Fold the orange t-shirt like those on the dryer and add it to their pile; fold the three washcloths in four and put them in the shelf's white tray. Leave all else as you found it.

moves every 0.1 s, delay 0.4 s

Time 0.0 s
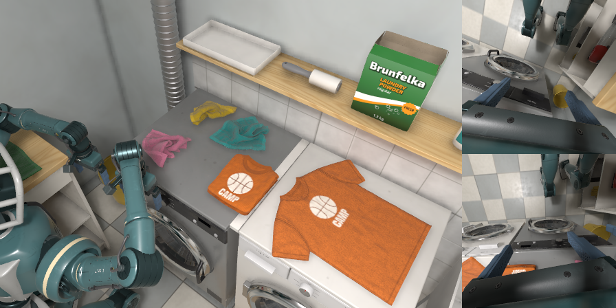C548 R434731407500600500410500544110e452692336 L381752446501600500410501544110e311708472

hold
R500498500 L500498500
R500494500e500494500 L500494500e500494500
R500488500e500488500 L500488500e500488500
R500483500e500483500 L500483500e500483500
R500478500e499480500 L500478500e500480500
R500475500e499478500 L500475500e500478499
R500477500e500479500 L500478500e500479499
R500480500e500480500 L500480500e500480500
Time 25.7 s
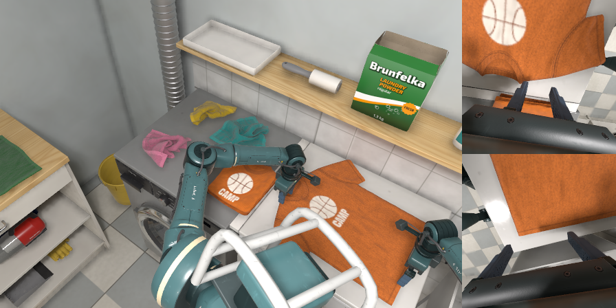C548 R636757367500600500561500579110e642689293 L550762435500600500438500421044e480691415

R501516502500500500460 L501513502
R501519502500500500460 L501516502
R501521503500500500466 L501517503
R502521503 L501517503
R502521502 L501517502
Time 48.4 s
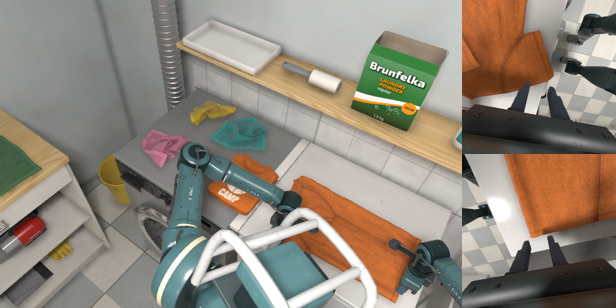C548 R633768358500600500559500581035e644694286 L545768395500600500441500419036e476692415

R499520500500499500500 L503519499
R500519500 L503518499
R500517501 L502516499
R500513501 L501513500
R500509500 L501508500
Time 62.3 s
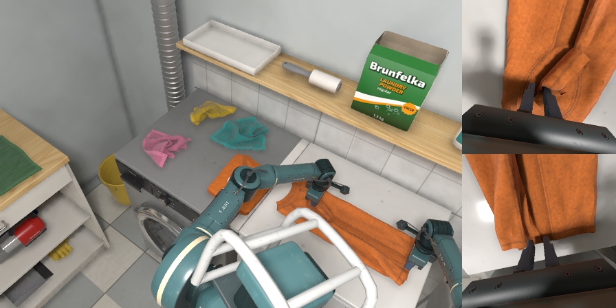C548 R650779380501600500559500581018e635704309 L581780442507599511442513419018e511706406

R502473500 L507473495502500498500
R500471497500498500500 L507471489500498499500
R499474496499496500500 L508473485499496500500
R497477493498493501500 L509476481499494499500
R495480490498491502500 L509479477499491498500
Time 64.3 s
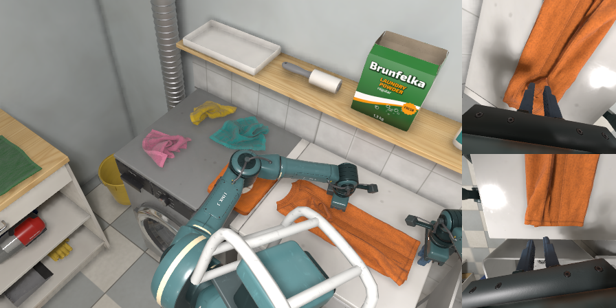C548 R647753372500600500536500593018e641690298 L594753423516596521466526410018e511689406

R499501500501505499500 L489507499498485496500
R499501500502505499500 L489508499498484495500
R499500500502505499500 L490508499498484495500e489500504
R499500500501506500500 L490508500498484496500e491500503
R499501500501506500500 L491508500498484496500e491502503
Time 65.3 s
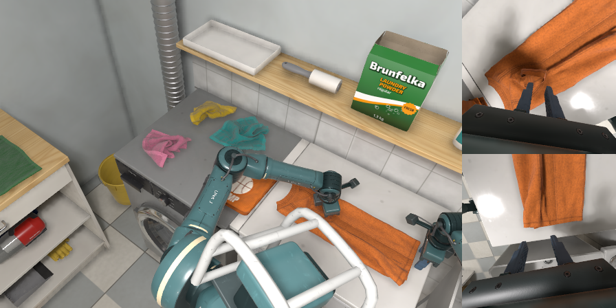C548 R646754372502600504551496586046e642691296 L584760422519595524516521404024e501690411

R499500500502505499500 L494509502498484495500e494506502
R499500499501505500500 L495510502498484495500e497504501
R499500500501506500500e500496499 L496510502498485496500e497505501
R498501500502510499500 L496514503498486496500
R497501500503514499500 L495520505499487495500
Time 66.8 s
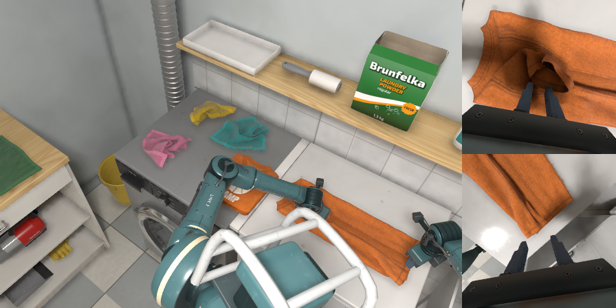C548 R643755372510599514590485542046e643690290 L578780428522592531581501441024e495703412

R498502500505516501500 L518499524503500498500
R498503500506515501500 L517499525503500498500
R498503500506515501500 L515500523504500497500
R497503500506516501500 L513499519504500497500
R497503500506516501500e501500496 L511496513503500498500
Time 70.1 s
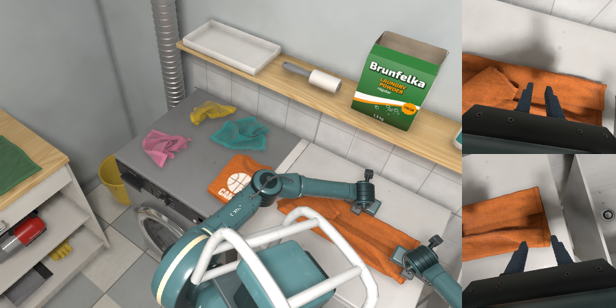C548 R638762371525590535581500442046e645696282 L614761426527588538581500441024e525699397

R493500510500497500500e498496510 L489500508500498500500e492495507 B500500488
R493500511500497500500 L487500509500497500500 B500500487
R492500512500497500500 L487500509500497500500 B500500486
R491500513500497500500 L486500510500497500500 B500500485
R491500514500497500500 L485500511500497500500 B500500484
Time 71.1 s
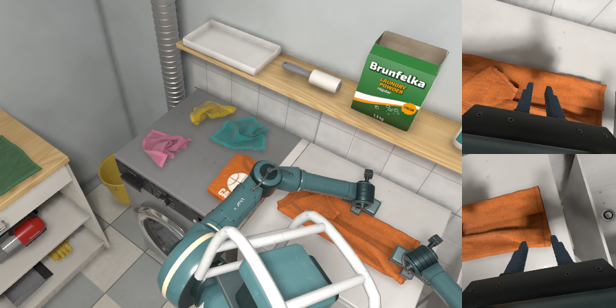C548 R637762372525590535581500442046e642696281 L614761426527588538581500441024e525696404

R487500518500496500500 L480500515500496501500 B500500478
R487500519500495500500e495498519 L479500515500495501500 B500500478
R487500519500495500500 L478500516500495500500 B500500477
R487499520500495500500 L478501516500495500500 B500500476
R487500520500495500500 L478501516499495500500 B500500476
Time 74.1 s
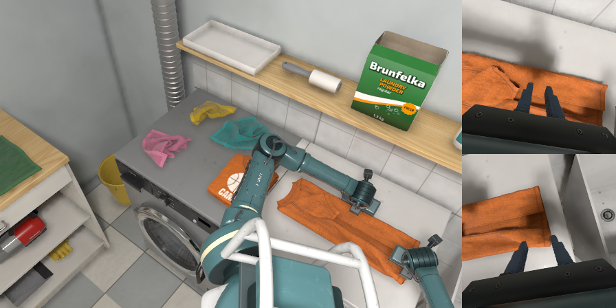C548 R637762372525590535581500442046e616700278 L613761426527588538581500442024e530692426

R496500506 L493500505 B500500492
R496500505500499500500 L494500504500499500500 B500500493
R497500504 L496500503500499500500 B500500495
R498500503500499500500 L497500503 B500500497
hold
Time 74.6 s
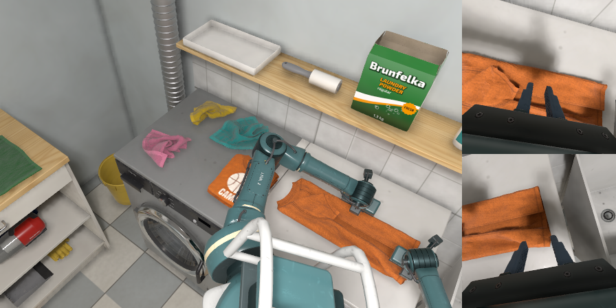C548 R637762372525590536581500442046e613701278 L614761426527588538581500442024e530692427

hold
hold
R500501500501500500504 L505500497500500500526
R500502500501500499500 L511500494
R500504500502500498500 L520501491499500501500
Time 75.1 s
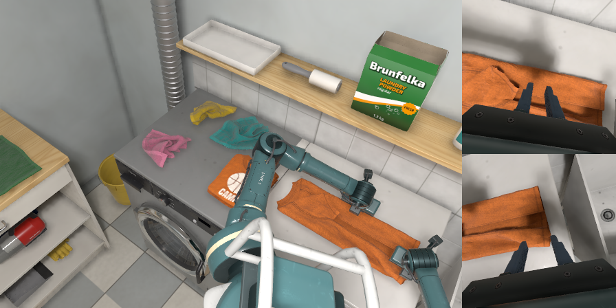C548 R637762371525590536581500442046e612701278 L614761426527588538581500441024e530692427

R500505500503500498500 L527501488
R500506500503500498500 L532501484498500501500
R499507501503500497500 L534501483498500501500
R500507501504501497500 L534502484499500501500
R500507501504501497500 L535503484499500501500
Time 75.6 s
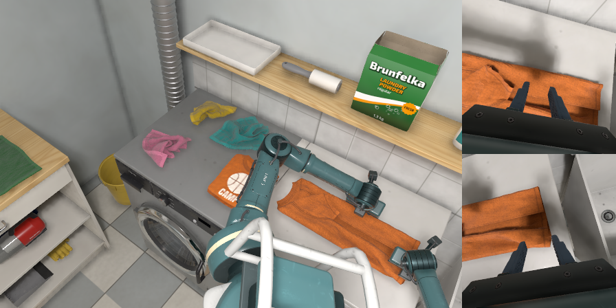C548 R637763372527589537581500442050e613701278 L618761423527589537581500441043e535692426

R501507501504500497500 L536503483498500501500
R500508501504500497500 L535505484498500501500
R500511501504500497500 L534508485
R500514502503500498500 L532513486499500500500
R501514502502500499500 L529517488
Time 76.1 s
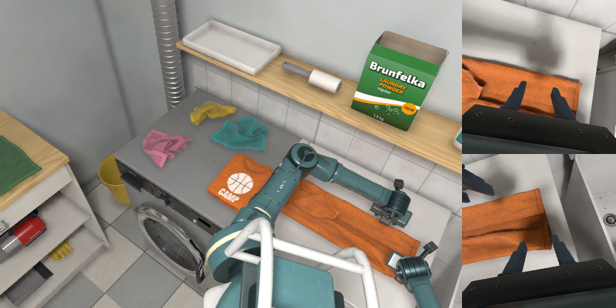C548 R637766372531585543581500441050e614704275 L637762415525590535581500442050e554694416

R500513502501500499500 L524519490
R500510501501500499500 L517516493500500500500
R501507501 L511511496
L506505498
L502501499500501500500
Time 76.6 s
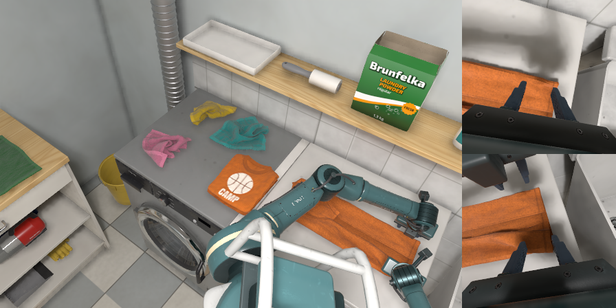C548 R637772373534581548581500441050e614708274 L653767407523592532581500442050e570700401

hold
hold
R500502500 L499503501
R500504501 L499506501
R499507502 L499510502
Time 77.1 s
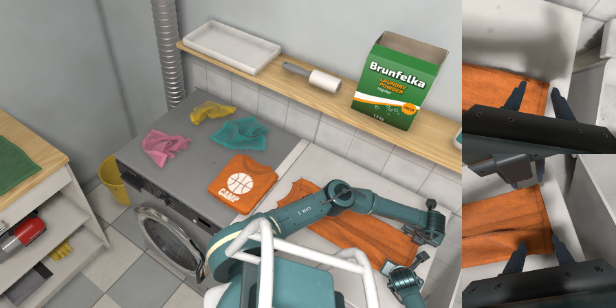C548 R637776373535580549581500441050e613710275 L660773404523592532581500441050e575704394

R499509503 L499513502499499500500
R500511503 L498515501
R500510502 L498514501
R500508502 L499510501
R500505501 L500506501
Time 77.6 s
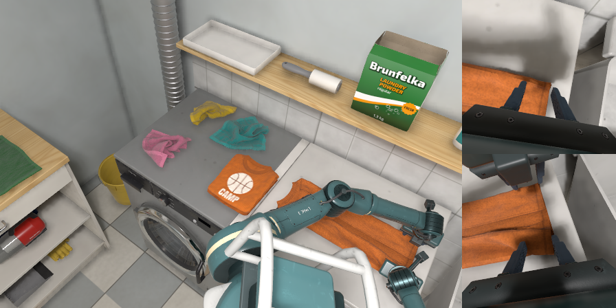C548 R637777374535580549581500441050e612711275 L660775405523592532581500441050e575705393

L500504500
R500501500
hold
hold
hold
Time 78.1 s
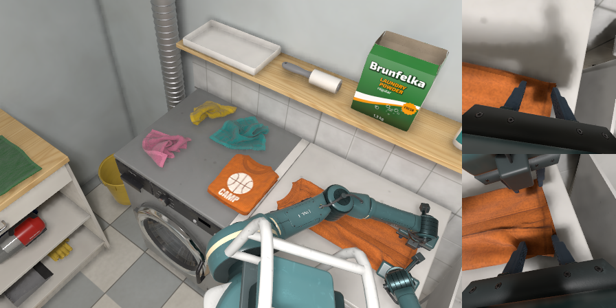C548 R637782375535580549581500441050e611714277 L659781406523592531581500442050e575709393

hold
R500501501 L500501501
R501502501 L500503501
R501502501 L501504501
R501502501 L501504501
R501502501 L501504501
R501502501
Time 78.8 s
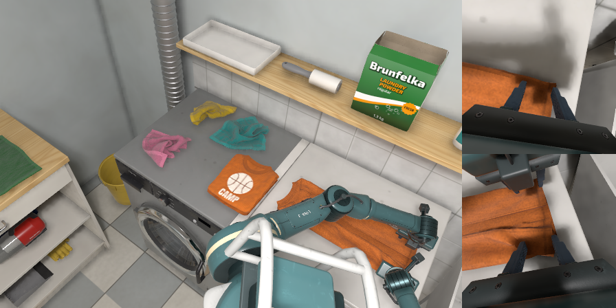C548 R637782375535580549581500441050e611714277 L659782406523592531581500442050e575709392

R501502501 L500504501
R501503501
hold
R501502501
hold
hold
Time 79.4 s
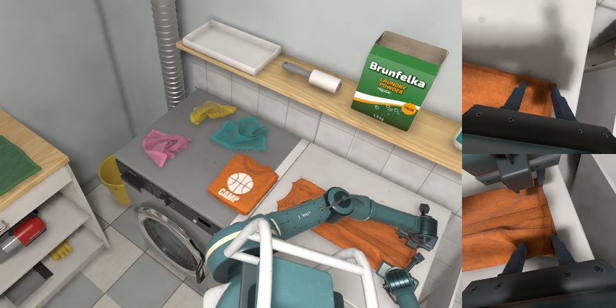C548 R637783375535580549581500441050e610715278 L659783406523592531581500442050e575710392

R501502500499500499497 L500505501500500500497
R501503501 L500505501500500500508
L500504501
R501503500500500500497 L500505501500500500497
R501504500
R502504500499500500497
L500505501499500501497
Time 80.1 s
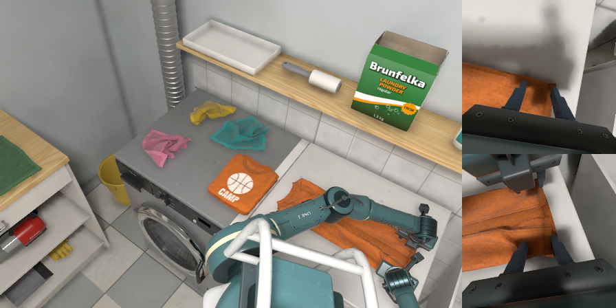C548 R637783376536580549581500441047e610715278 L659783406523592532581499442048e575710392

R502504500499500500497
L500505501500500500497
R502504499499500499497
L500505501500500501497
R502504499499501500497
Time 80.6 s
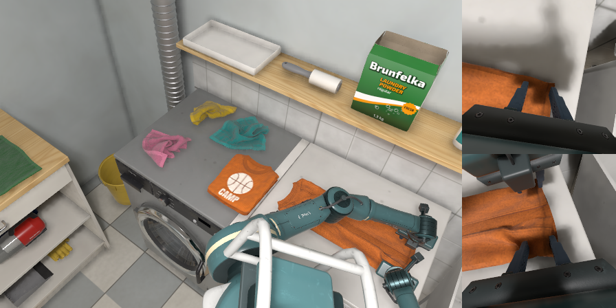C548 R637783376535580550581501442039e610715278 L659783406523592531581499442043e575710392

R502505500 L500505500500500500497
R502505500499500500497
L500506501500500500497
R502504499498500500497
R502505499 L500506500499500501497
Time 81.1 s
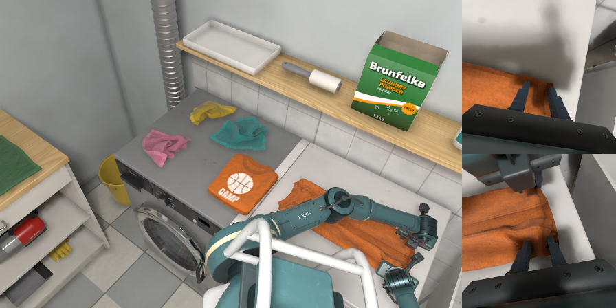C548 R637783376535579550581501442033e610715278 L659783406523592532581500442037e575710391

R502505499499500499497
L500505500500500501497
R502505499499501500497
L500506501500500500497
R502505499498500500497
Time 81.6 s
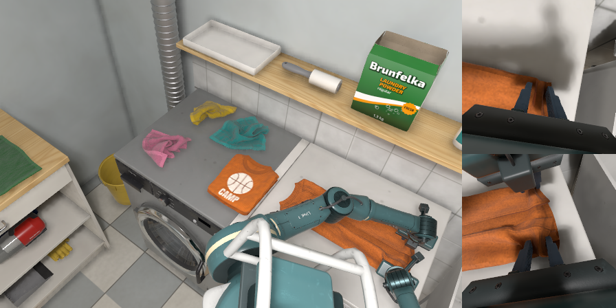C548 R637783376535579550581501442025e610715279 L659783406523592531581499442029e575710392

L499506501499500501497
R502506499499500499497
L500506500500500501497
R502505499498501500497
L500506501500500500497
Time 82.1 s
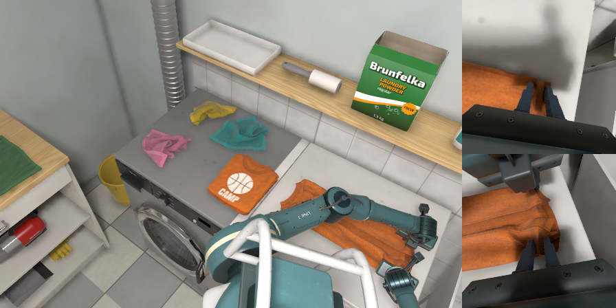C548 R637783376535579550581501442019e610715279 L659783406524592532581499442024e575710392

R502506499499500500497
R502506499499500500500 L499505501500500501497
R502505498499500500497
L500506501499500501497
R502506499498501500497
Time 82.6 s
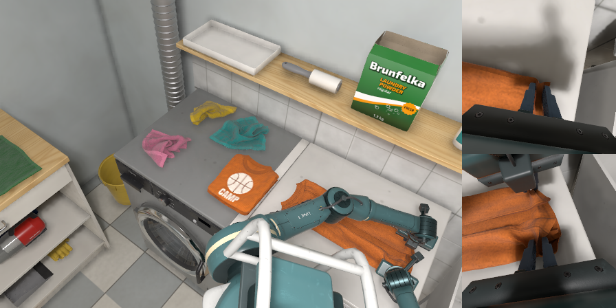C548 R637783377535579550581501442014e610715279 L659783406524592532581499442016e575710392

R502506499 L500506500500500500497
hold
R502506499499500500500
hold
R502505499499500500508
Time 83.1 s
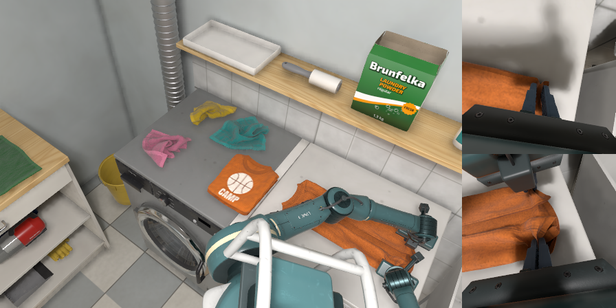C548 R637783377535579550581501442003e610715279 L659783406523592531581499441010e575710391

hold
hold
R502506499
hold
hold
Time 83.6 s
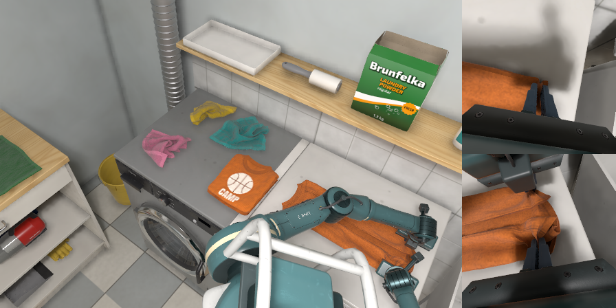C548 R637783376535579550581501442003e610715279 L659783406524592532581499441010e575710392

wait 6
R501502499498501500492 L499502501500500501497
R500497499 L498498501500500501497
R498489500 L498491503499500501497
R496482501499500500500 L496483503500500501497
R494478502 L494478504
R492476503 L493477506500500500500
R490478505 L491478507
R489479506 L490478507
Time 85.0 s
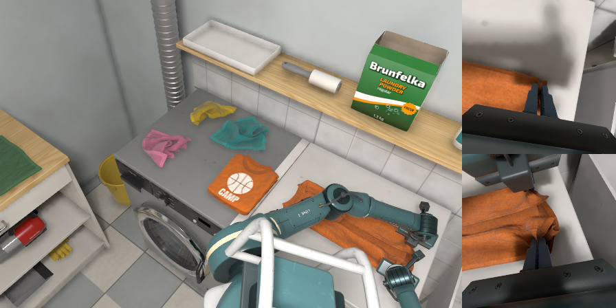C548 R637780376535580548581500441003e610714278 L659780407522592531581500441007e575708393

R487480507 L489479508
R486480508 L488481509
R485483509 L487482510
R484483510 L485483511
R483484510 L484485512
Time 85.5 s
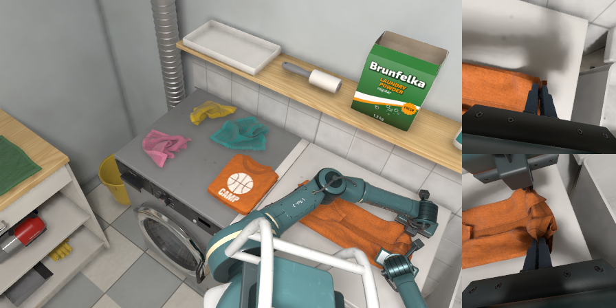C548 R632768379535580548581499441003e611707279 L654768410523592531581500441007e570701401

R482486511 L484486512
R482489512 L483489513
R481492513 L481492514
R480495514 L480494515
R480497515 L480497515
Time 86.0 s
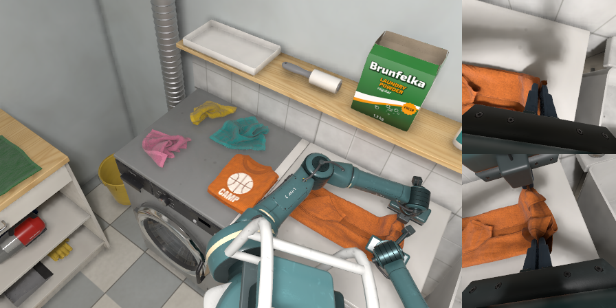C548 R623758384535580548581499441003e610702283 L646758416523592531581500441007e562695410

R480498515 L480498515
R480498514 L480498515
R479499515 L480498514
R482500513e486525512 L481499513
R490500507e491530505 L488500509
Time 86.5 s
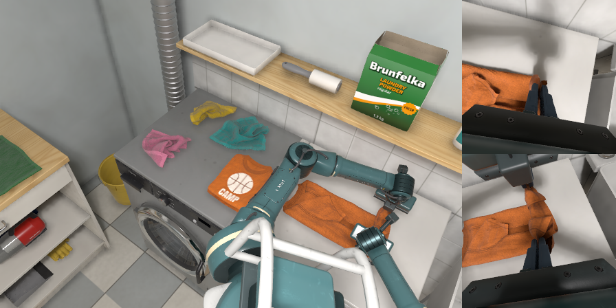C548 R613755391535580548581499441003e605700291 L636754424523592531581500441007e551693418

Re497516500
hold
hold
R500500500
hold
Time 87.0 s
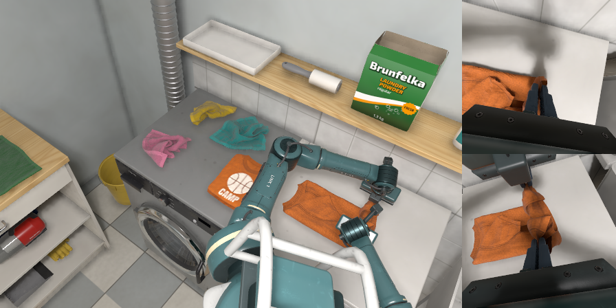C548 R604754397535580548581499441003e598707297 L627754430523592531581500441007e541692423

B497504500
B493510500
B488517500
B483523500
B479528500
B477531500
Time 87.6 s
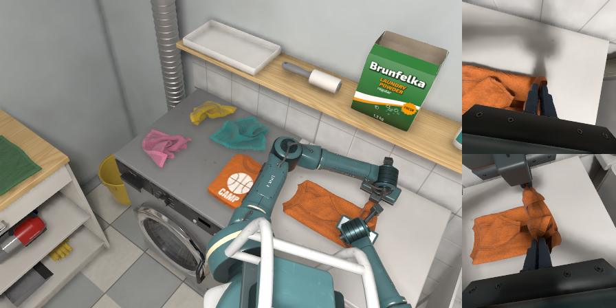C548 R604754397535580548581500441003e597708297 L627754430522592531581500441007e541692423

R500500500 B476533500
B476533500
B476532500
B478530500
B481526500
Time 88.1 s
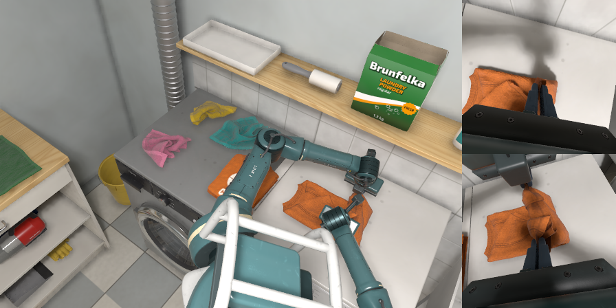C548 R591754407535580548581500441003e585708307 L614754440522592531581500441007e528692433

B485521500
B489515500
B495508500
hold
hold
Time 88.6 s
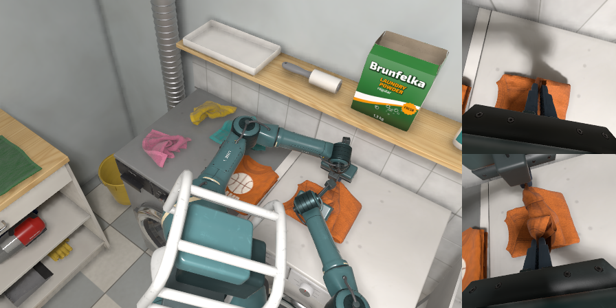C548 R574754420536580548581499441003e568708319 L597754452523592531581500441007e511692445

hold
hold
hold
hold
hold
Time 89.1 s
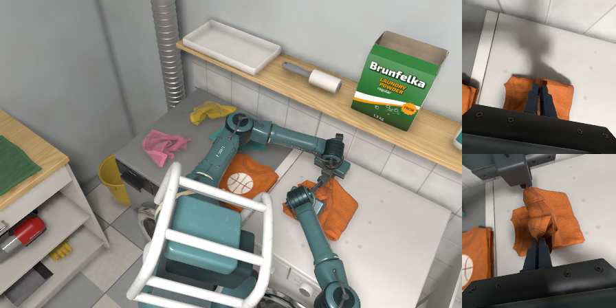C548 R571754423535580548581499441003e564708322 L593754455522592531581500441007e507692449

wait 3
R498502501501499501500 L498502501
R496505502502498501500 L496505502
R494509503503496502500 L494509504
R492512504504495504500 L493512505
R491514505505494505500 L491514506499500500500
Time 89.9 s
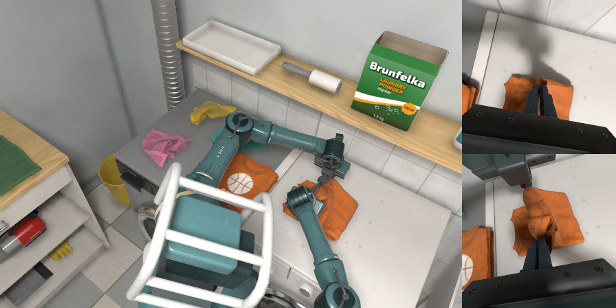C548 R571754423535580548581500441003e564708322 L593754455522592531581500441007e507692449

R490516505506494505500 L491516505
R490516505505494504500 L492517505
R491517505504494504500 L492517505499500501500
R492518505503494504500 L492517505
R493518504502495504500 L493518505499500501500
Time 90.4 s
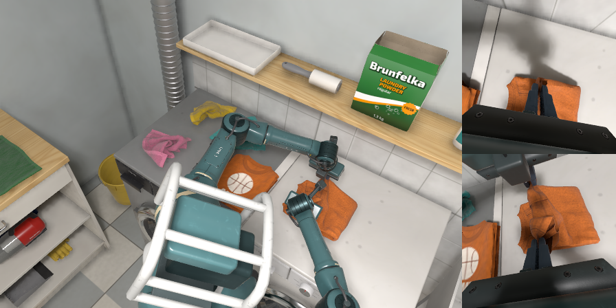C548 R567760425526578557585509449003e565713320 L589760458522593531581500441007e504694450

R493518504501495504500 L494518504
R493517504501495504500 L494518504499500501500
R495517503502496504500 L495517504
R496516503502496503500 L496515503499500500500
R497512502501497503500 L497512502
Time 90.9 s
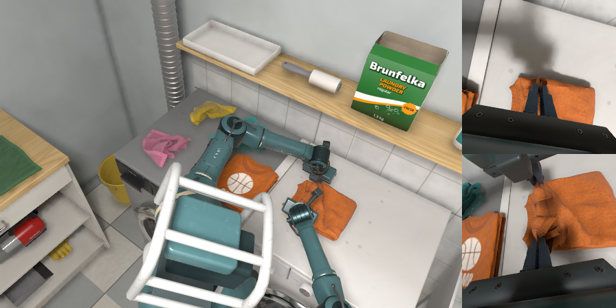C548 R562769427514576563589518458003e564720318 L585769460521593529581500441007e502698451

R497507501 L498508501
R499503501500499501500
L500501500
R500500500
hold
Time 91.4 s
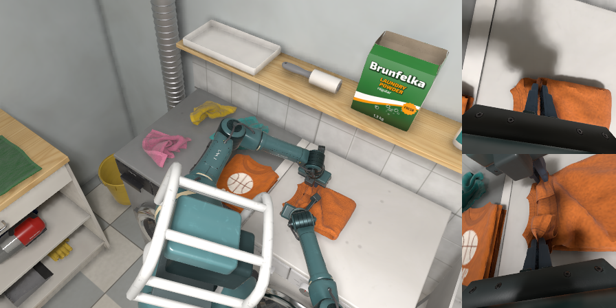C548 R560777429505575566590525465003e561725319 L583777462521594528581500441007e501701451

hold
R500500500500500500516 L499500500500500501516
R499499500 L498500501
R499498500 L498499501
R500498500 L498499502
L498499501
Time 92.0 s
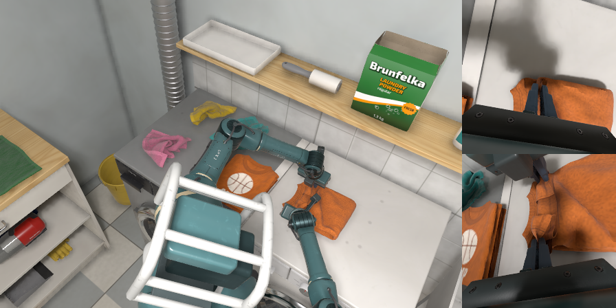C548 R559778429504575566591525466003e561726319 L582778462521594528581500441007e501701451

R500499500 L499499501
L499499501
R500499500
hold
hold
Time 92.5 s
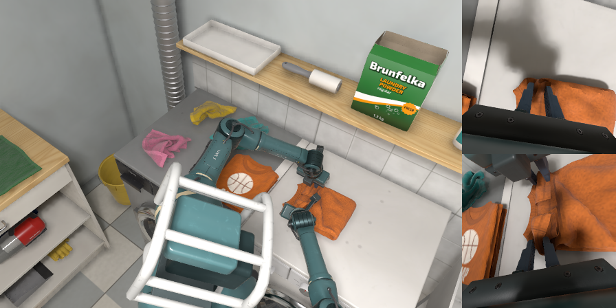C548 R559777429504575566591525466019e561725319 L581778463520594528581501441023e500701451

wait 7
R499499501 L497501502
R497498502501500501500 L493501504
R496496502503499503500 L487501508499499499500
R495494501503498504500 L483500510
R495491499503498504500 L481497511
R496487498 L482493511
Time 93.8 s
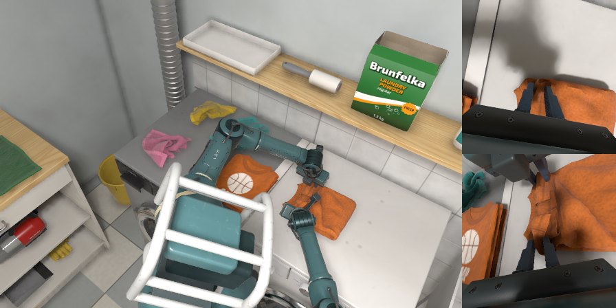C548 R559777429504575566591525466019e561725319 L581777463520594528581501441023e499701452

R501483495500502499500 L488485506
R505481492498504496500 L495479499
R510482488498505494500 L498477496e495490502
R513484486497505493500 L499477496
R516488485496505494500 L503481493
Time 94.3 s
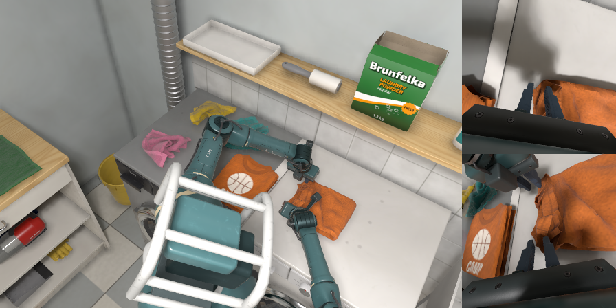C548 R557773429499572569590531469019e563725317 L572776468521594527581499442023e490700454

R518490484495506494500 L508486490
R520492483495506494500 L514490486
R519494483495505494500 L516492485
R517496485496504495500 L517495485
R515498487497504496500 L516497486
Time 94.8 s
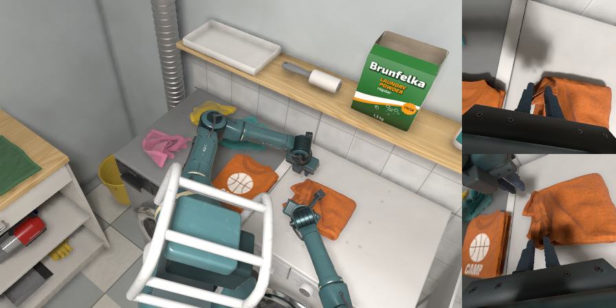C548 R561764424511575566589522461019e569719313 L571765467521594527581499442023e487696455

R512500491497503498500 L512499489
R508500494498502499500 L508499493
L504500497
R501500499
hold
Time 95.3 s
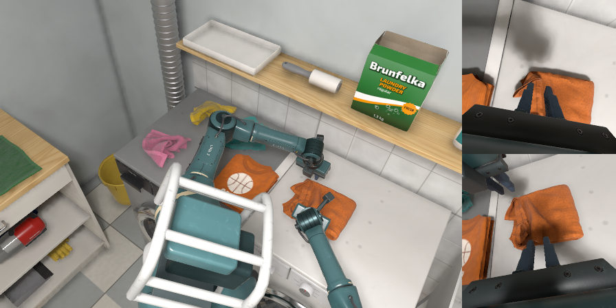C548 R572761414525578557587508451019e573715309 L579761459520594527581499442023e495695453

hold
R501500499500500500538 L500500499500503501540
R503500498 L500500496500505502540
R507500495499501499500 L501500493500509503540
R509500493 L501500491500512504538
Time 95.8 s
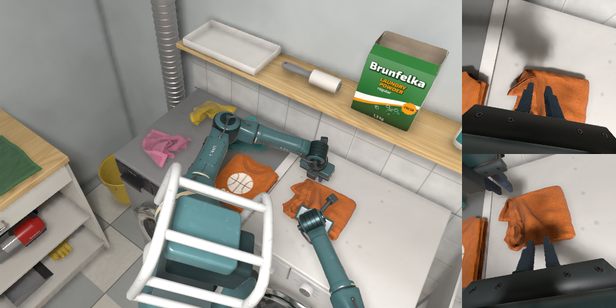C548 R574761413527579555586507449019e573715308 L581761457520594527581499442023e497695452

R511500492499501499500 L501501490499514505500
R512500492499502500500 L501502489499515505500
R512500492499502500500 L501502489499516505500
R512500491499501499500 L501502490499516505500
R512499491499501499500 L500503491499515505500
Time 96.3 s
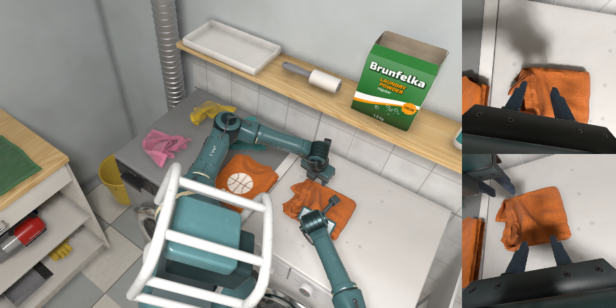C548 R577761411528579555585505448048e574714307 L582761454520595525573503432052e498695452

R511500492499502499500 L500503491499515505500e505497498
R511500492 L500503491499515505500
R511500492499501500500 L501503491499516505500
R512500492498501500500 L500505492499516505500
R512500492498502499500 L500504493500515505500
